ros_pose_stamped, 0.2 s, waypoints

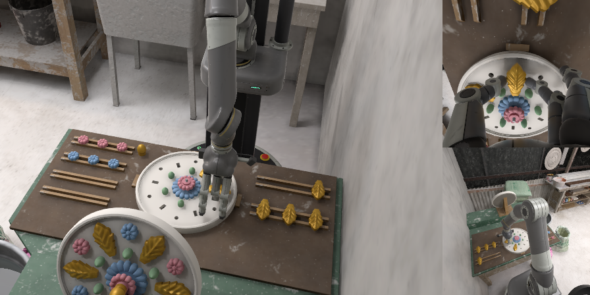R 533 29 834, 0 0 -100, 100 -5 0, 37, tips 0 -32 176, 30 94 176, 0 28 178, -30 96 176. Camera 1484 138 1959, -70 -8 -70, -16 99 4
pose: {position: {x: 0.5326, y: 0.0286, z: 0.8342}, orientation: {x: -0.724, y: -0.690, z: 0.001, w: 0.001}}
gripper: {position: 0.0367}
thumb: {thumb_x: 0.0000, thumb_y: -0.0317, thumb_z: 0.1757}
index: {index_x: 0.0303, index_y: 0.0944, index_z: 0.1762}
middle: {middle_x: 0.0000, middle_y: 0.0284, middle_z: 0.1778}
ring: {ring_x: -0.0303, ring_y: 0.0958, ring_z: 0.1762}

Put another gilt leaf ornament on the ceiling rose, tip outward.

pose: {position: {x: 0.5324, y: 0.0290, z: 0.8229}, orientation: {x: -0.729, y: -0.685, z: 0.000, w: -0.002}}
gripper: {position: 0.0227}
thumb: {thumb_x: 0.0000, thumb_y: -0.0211, thumb_z: 0.1729}
index: {index_x: 0.0303, index_y: 0.0940, index_z: 0.1763}
middle: {middle_x: 0.0000, middle_y: 0.0135, middle_z: 0.1733}
ring: {ring_x: -0.0303, ring_y: 0.0957, ring_z: 0.1763}
